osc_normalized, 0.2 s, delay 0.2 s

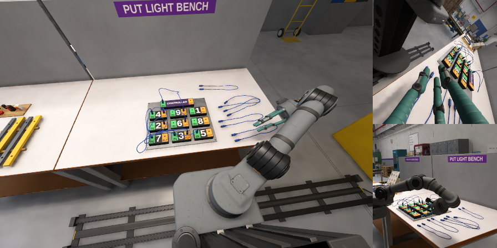R 359 -286 114, -16 87 -46, -6 46 89, 29. Base. Head -8 55. Camera 11 159 714, 57 -8 -82, -14 -99 0

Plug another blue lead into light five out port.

[-0.002, 0.006, -0.101, 0.007, 0.002, 0.004, 0.55, 0.000, 0.000, 0.000, 0.000, 0.000]
